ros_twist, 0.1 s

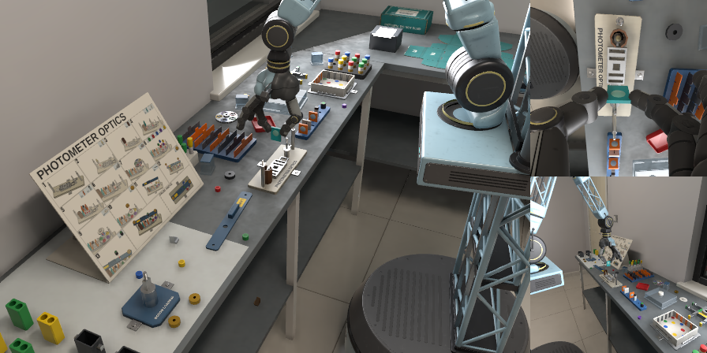R 560 56 157, 4 -1 -100, 98 -18 4, 24, tips 0 -25 176, 30 95 176, 0 23 178, -30 94 177. Base. Camera 255 1297 888, 22 -79 -58, -97 -25 -1

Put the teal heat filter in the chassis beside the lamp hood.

twist: {linear: {x: 0.015, y: 0.083, z: -0.128}, angular: {x: 0.00, y: 0.00, z: 0.00}}
gripper: {position: 0.009}
thumb: {thumb_x: 0.000, thumb_y: 0.000, thumb_z: 0.000}
index: {index_x: 0.000, index_y: 0.000, index_z: 0.000}
middle: {middle_x: 0.000, middle_y: 0.000, middle_z: 0.000}
ring: {ring_x: 0.000, ring_y: 0.000, ring_z: 0.000}
cmd_vel: {linear: {x: 0.000, y: 0.000}, angular: {z: 0.00}}
